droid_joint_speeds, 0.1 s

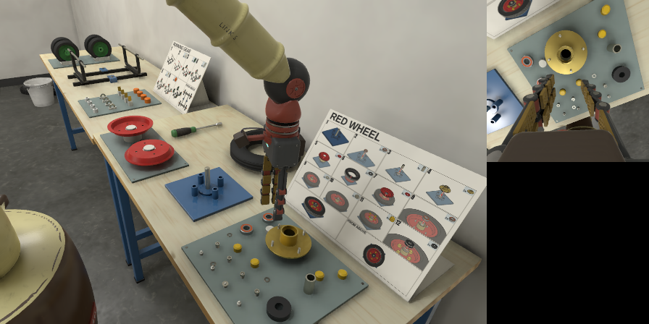R joints -7 17 25 91 0 48 7, 611 68 149, -1 0 -100, 0 -100 0, 47. Torso joints 259. Base. Camera 420 -497 612, 18 84 -52, 98 -19 3

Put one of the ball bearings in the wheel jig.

[-0.02, -0.01, 0.00, 0.01, -0.01, 0.00, 0.02, 0.65, 0.000, -0.064, 0.136, 0.00]
